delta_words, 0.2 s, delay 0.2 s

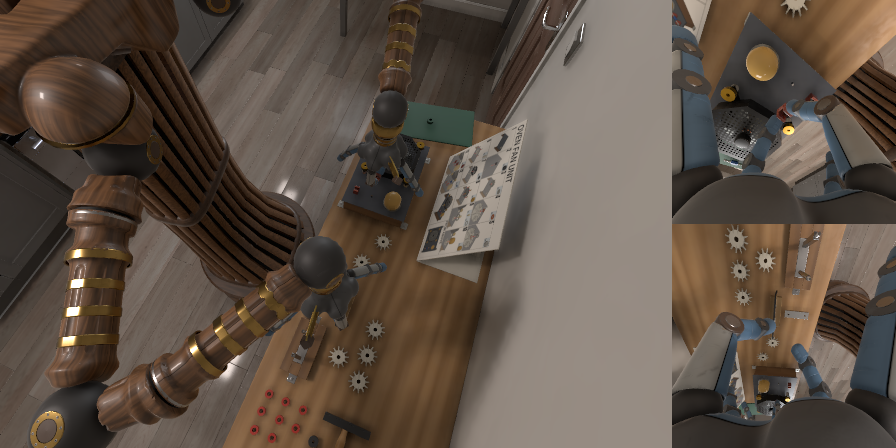R -34 802 167, 0 100 0, -49 0 87, 40, tips 0 -30 179, 144 0 159, 0 30 179, -146 0 157. L 111 901 562, 0 100 1, -48 0 -87, 16, tips 0 18 179, 134 0 168, 0 -17 180, -127 0 171. Base. Camera 1938, -2 91 41, 100 2 0

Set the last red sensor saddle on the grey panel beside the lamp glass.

R away 1 close 1t500500500i502500498m500500500r500500500 L left 11 down 50 near 22 ccw 7 close 14t500495497i501500499m500507496r500500500 B500500500
